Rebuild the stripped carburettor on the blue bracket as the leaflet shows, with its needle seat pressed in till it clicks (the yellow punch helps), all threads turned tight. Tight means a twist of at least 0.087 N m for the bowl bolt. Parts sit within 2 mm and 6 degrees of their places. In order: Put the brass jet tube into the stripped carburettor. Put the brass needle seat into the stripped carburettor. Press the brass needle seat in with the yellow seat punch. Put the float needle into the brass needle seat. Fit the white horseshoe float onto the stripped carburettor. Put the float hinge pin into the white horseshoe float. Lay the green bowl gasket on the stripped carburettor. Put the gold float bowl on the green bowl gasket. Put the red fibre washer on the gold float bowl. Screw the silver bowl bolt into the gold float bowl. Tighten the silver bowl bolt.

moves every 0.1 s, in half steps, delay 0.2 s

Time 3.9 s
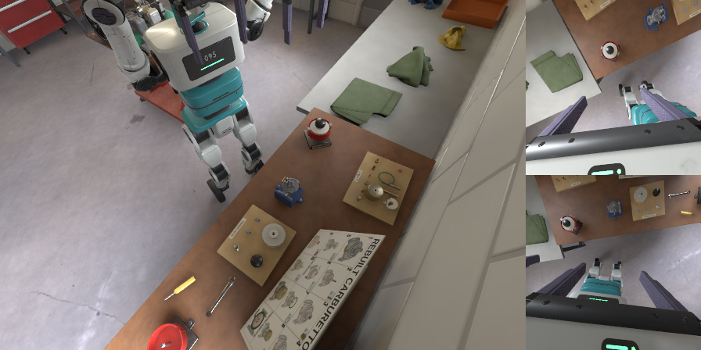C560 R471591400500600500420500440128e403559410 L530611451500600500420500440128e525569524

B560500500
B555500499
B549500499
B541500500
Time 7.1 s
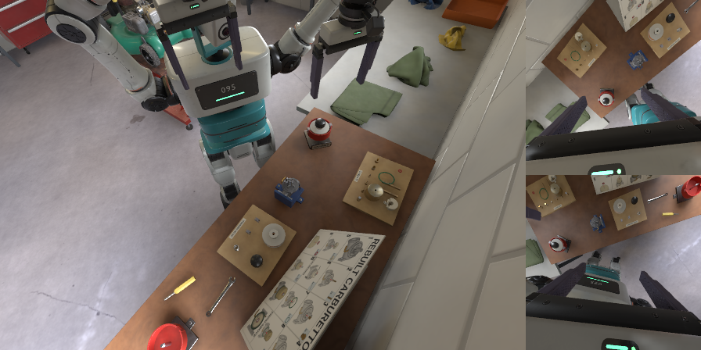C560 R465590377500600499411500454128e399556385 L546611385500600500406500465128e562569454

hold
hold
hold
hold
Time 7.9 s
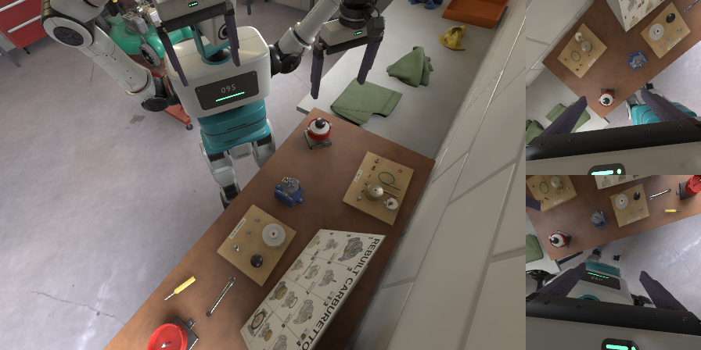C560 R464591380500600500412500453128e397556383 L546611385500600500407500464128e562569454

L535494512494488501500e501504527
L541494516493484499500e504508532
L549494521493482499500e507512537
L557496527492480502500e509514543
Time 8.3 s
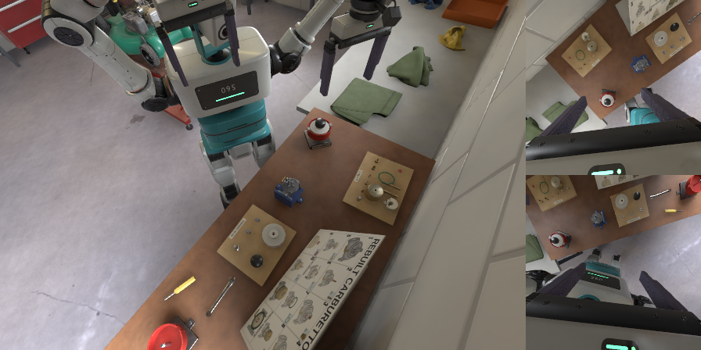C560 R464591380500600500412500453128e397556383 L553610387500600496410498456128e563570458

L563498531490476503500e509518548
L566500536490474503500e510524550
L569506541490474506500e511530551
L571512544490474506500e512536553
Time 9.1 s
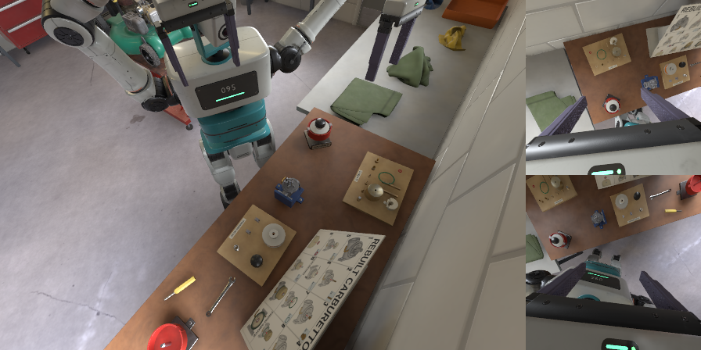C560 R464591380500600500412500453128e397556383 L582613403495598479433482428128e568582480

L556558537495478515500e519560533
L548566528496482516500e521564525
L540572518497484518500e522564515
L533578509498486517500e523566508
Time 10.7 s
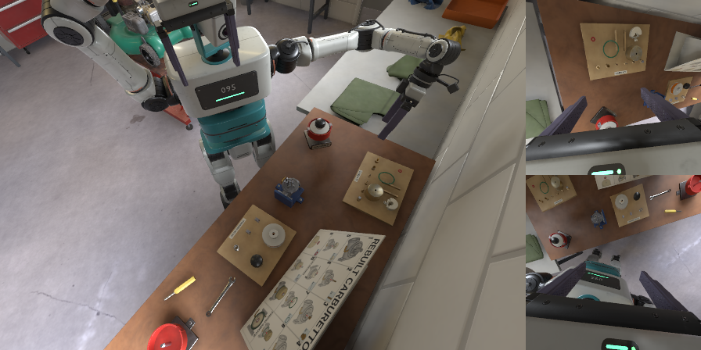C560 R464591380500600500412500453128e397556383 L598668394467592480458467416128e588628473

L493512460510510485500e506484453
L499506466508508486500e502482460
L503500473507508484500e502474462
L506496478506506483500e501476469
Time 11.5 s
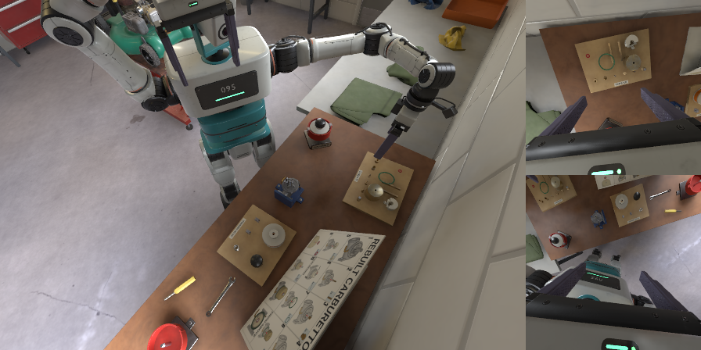C560 R464591380500600500412500453128e397556383 L597670379488599495443489419128e590621455

L509490492503502489500e497480490
L509492495504500491500e497484490
L507494496502500492500e498490492
L505496497
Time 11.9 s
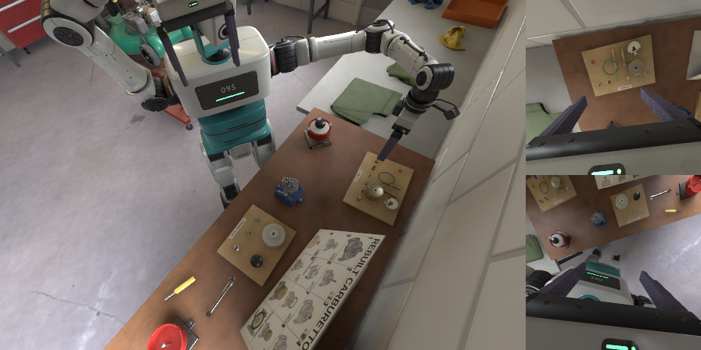C560 R464591380500600500412500453128e397556383 L600668377497600499441497419128e590616451

L502498499
hold
hold
L502514508500500500460
L506532515500500500460
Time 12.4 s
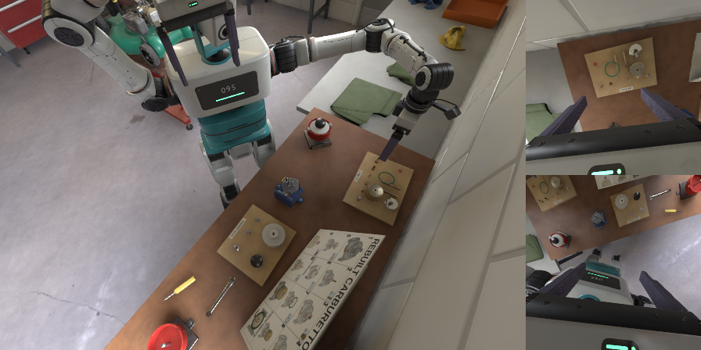C560 R464591380500600500412500453128e397556383 L601667377500600500441500419128e589614450

L512556525500500500460
L514576533
L515586538502500499460
L514586536502502499460
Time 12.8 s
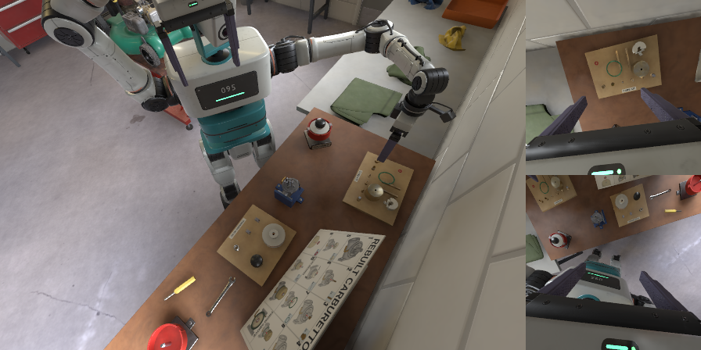C560 R464591380500600500412500453128e397556383 L602674380500600500441500419118e590618453

L511582528500502500460
L509572520498500501460
L504552511500500500460
L502530503
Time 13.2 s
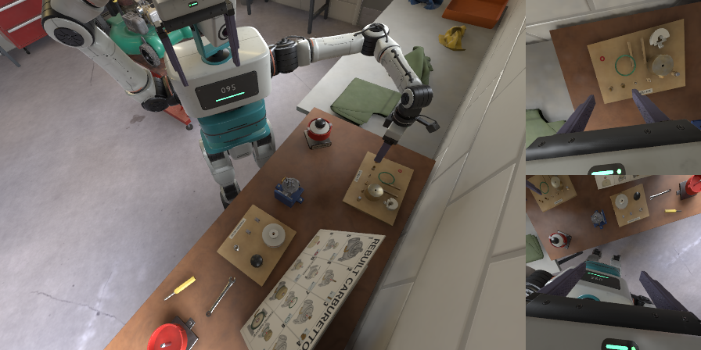C560 R464591380500600500412500453128e397556383 L605693387500600501440501420088e590624461

L500514500500500500460
L500504500500500500466
hold
hold
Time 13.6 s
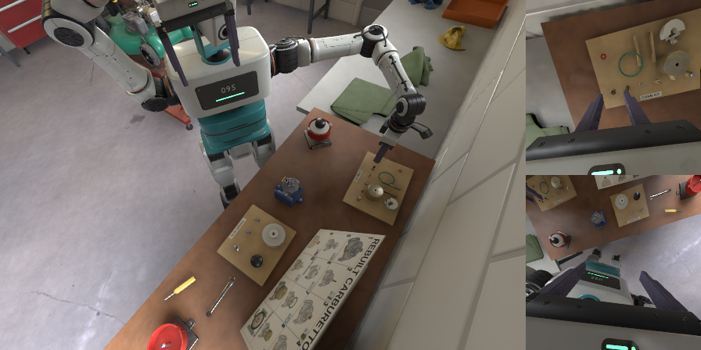C560 R464591380500600500412500453128e397556383 L606701389500600501440500420048e590626462

hold
hold
hold
hold
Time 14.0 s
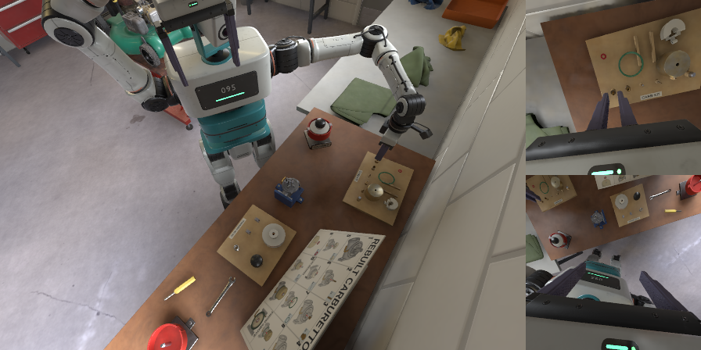C560 R464591380500600500412500453128e397556383 L606701389500600501440501420021e590626462

hold
L500510500
L500520500
L502522499e499498498
L502520499e500494496
hold
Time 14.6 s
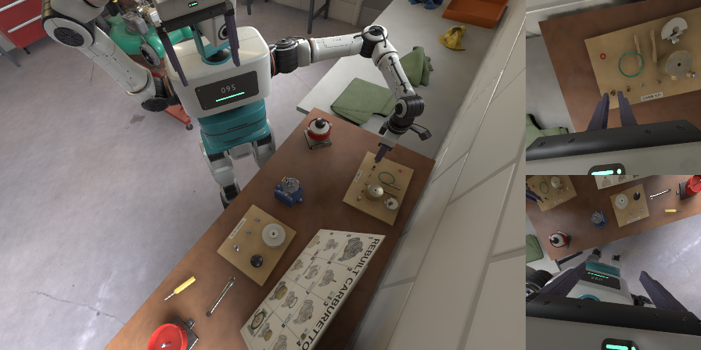C560 R464591380500600500412500453128e397556383 L606703389500600501440501420021e590626461

L500504500
hold
L500500500500500500479
hold
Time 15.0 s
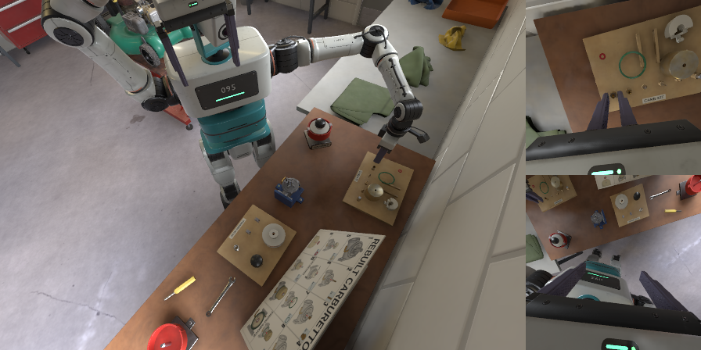C560 R464591380500600500412500453128e397556383 L606706389500600501440501420021e590626461

hold
hold
hold
hold
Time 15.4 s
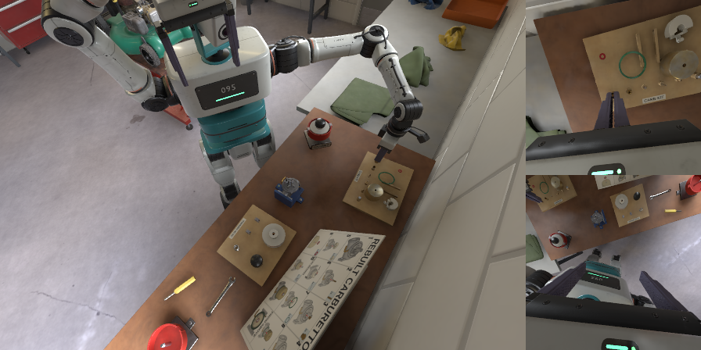C560 R464591380500600500412500453128e397556383 L606706389500600501440501420005e590626461

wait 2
L500484500
L497468499
L480462493
L456464484
L423466470500500500500
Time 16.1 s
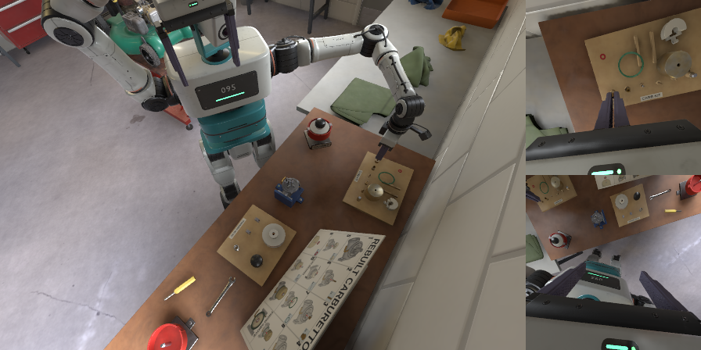C560 R464591380500600500412500453128e397556383 L605701389500600500440500420005e590625461

L395468461
L381472457
L378474455e499470441
L378472456e495464434
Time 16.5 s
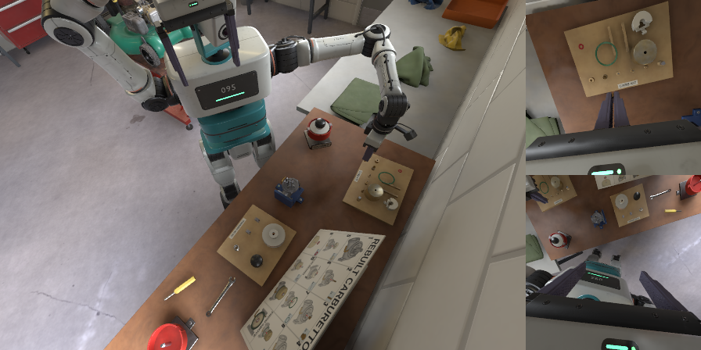C560 R464591380500600500412500453128e397556383 L586694382501600500440501420005e590623458

L380470455e490466425
L378470455e484466419
L378470455e475464411
L380470455e466464409
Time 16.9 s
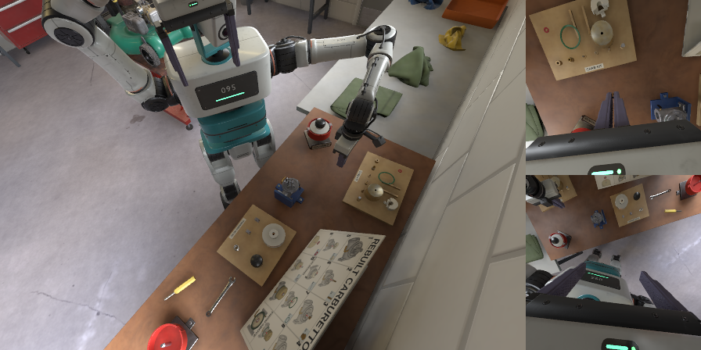C560 R464591380500600500412500453128e397556383 L559688372501600501440501420005e589616442

L380470455
L384472458
L393476462
L415484468
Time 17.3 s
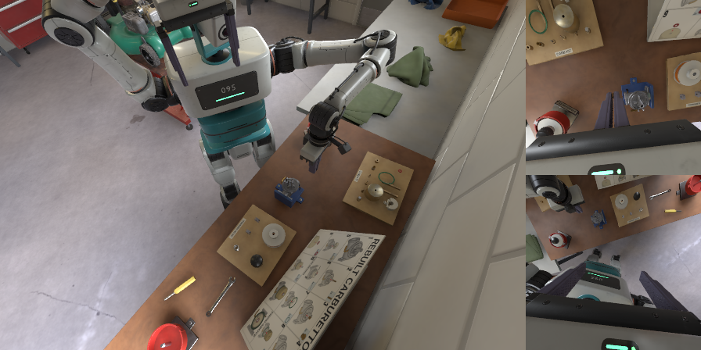C560 R464591380500600500412500453128e397556383 L532681362501600501440501420005e581608421

L440494476e465486458
L470506487
L491514496
L500512500
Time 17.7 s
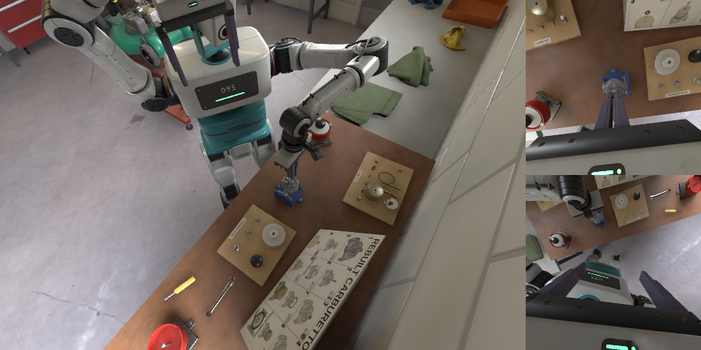C560 R464591380500600500412500453128e397556383 L515678356501600501440501420005e571604406

hold
L500502500
hold
hold
hold
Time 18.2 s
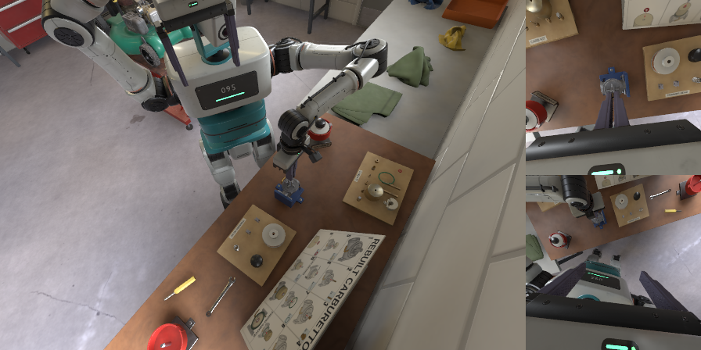C560 R464591380500600500412500453128e397556383 L515680356500600500440500420005e570604405

hold
L501504502
L501510502
L503512501
L501512502
L500512500
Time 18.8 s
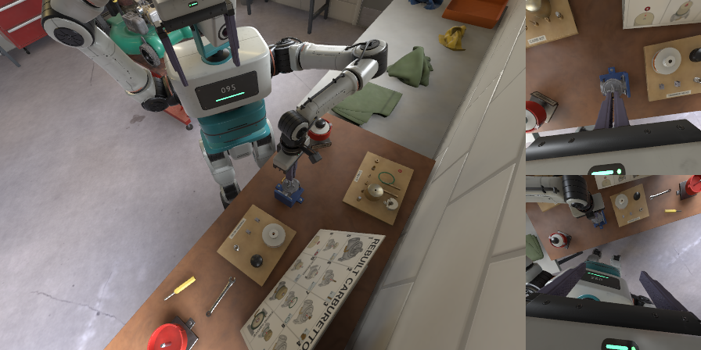C560 R464591380500600500412500453128e397556383 L515682356500600500440500420005e570605405

L500514500
L500518500
L500520500
L500514500
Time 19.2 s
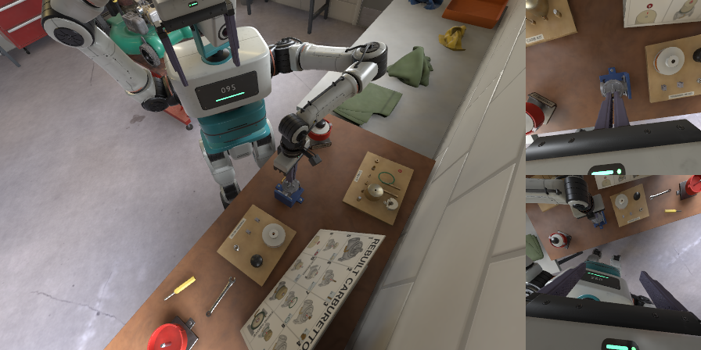C560 R464591380500600500412500453128e397556383 L515685356500600500440501420005e571606405

hold
hold
hold
L500498500500500500510
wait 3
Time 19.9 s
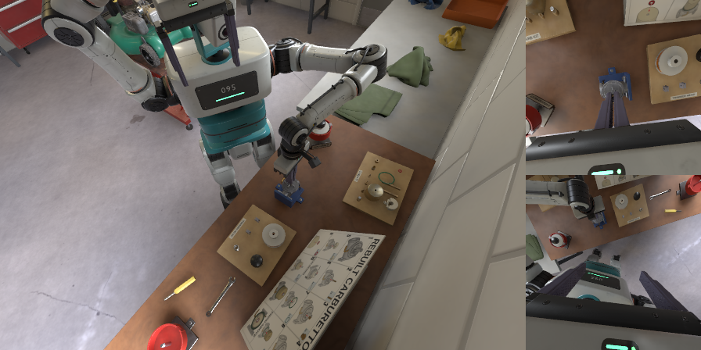C560 R464591380500600500412500453128e397556383 L515687356500600500440500420005e571608404

hold
hold
hold
hold
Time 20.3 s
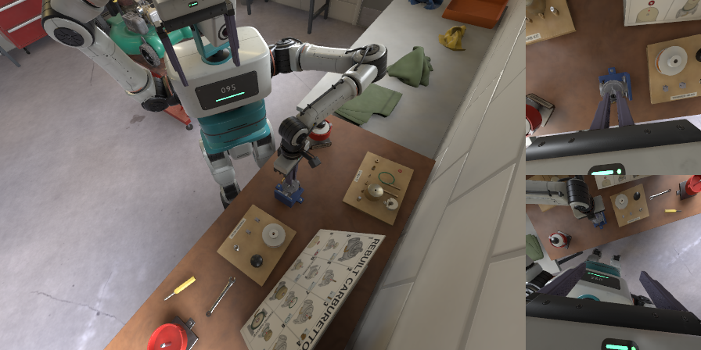C560 R464591380500600500412500453128e397556383 L515687356500600500440500420015e571608405

hold
hold
hold
L505490501
L516480504500500500510
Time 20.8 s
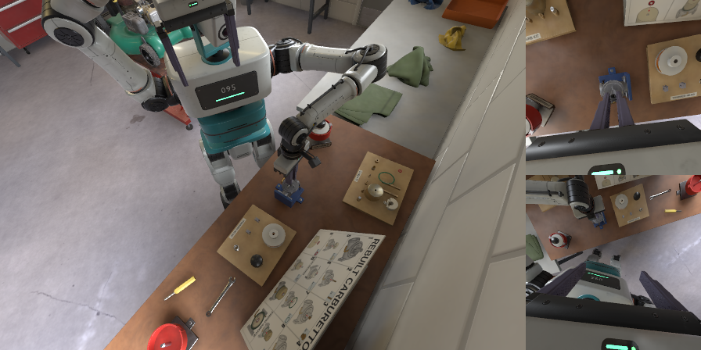C560 R464591380500600500412500453128e397556383 L515687356500600500440500420015e571608405

L546484513
L576492524e541500560
L593502530
L598508531
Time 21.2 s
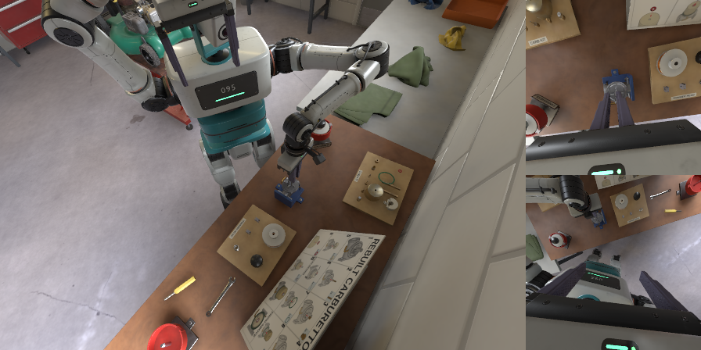C560 R464591380500600500412500453128e397556383 L520684357500600500440500420015e574607409

L600514530
L599520529
L597522530e526520570
L596522531
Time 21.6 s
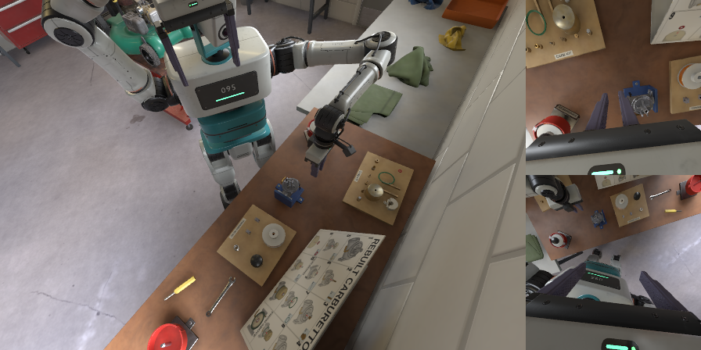C560 R464591380500600500412500453128e397556383 L542686364500600500440500420025e584611426

L596524528
L597526530
L597524530
L597522530
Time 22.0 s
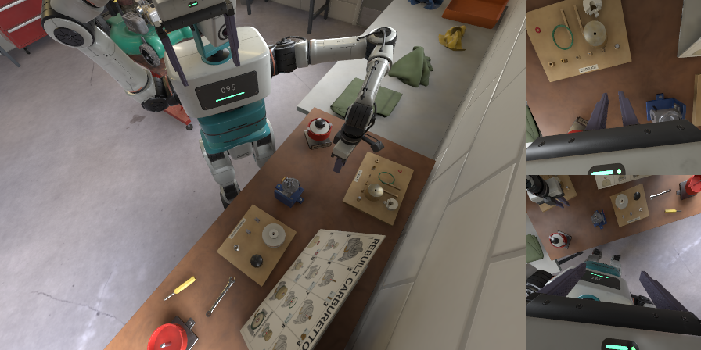C560 R464591380500600500412500453128e397556383 L563691370500600500440500420025e589617441

L597522530e502510540
L592524528
L580524523
L564526519
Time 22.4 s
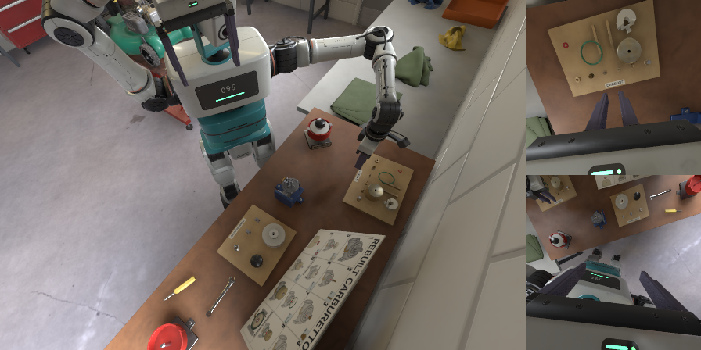C560 R464591380500600500412500453128e397556383 L585696377499600500440500420025e590621452

L536526511
L514524504
L503514501
hold
